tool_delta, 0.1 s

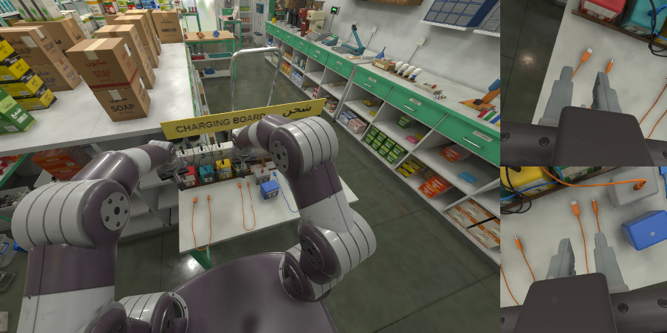R -26 543 493, -4 94 34, 99 -1 14, 26. L -287 539 420, -15 93 32, 90 0 43, 26. Base. Camera 772, 0 75 66, 100 -1 0

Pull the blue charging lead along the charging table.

R497507496501500500500 L496505494501501500500 B474476500
